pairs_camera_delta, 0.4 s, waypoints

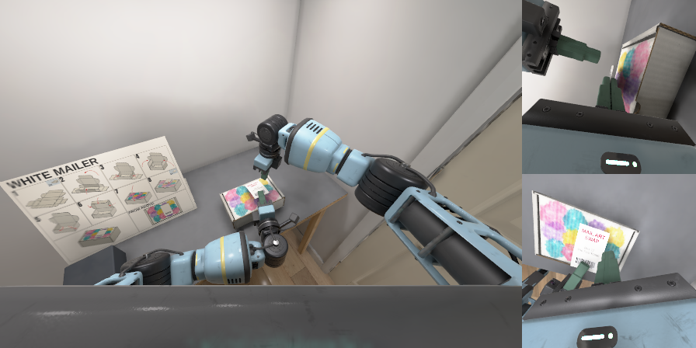R 13 7 657, -10 65 76, 49 -63 60, 0. L 0 77 636, -18 -65 74, 5 74 67, 0. Base. Head 0 47. Camera 619, 0 -68 -73

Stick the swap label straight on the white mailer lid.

R: position x=-41 y=+36 z=+31 rotation rx=+0.1 ry=+0.0 rz=+0.0 grip=+1 | L: position x=+0 y=+11 z=+13 rotation rx=+0.0 ry=-0.1 rz=-0.1 grip=-1 | base forward=+0 left=+0 turn_left=+0.0
